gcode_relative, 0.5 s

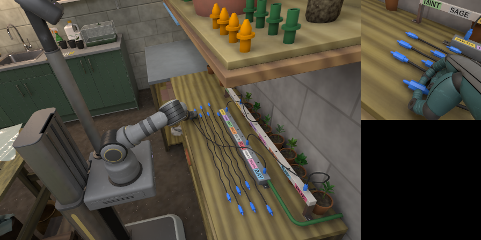R 427 411 0, -6 52 -85, 99 12 0, 2, tips 15 28 89, 16 48 91, 5 37 60. Base. Camera 288 -665 814, 5 80 -60, 98 -16 -13

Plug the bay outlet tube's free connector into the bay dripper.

G91 G1 X12.9 Y-30.5 Z76.8 A-7.7 B-4.9 C3.8 S0.3
M100 (index) 0.4 -1.1 -0.4
M100 (middle) 0.0 0.1 -3.1
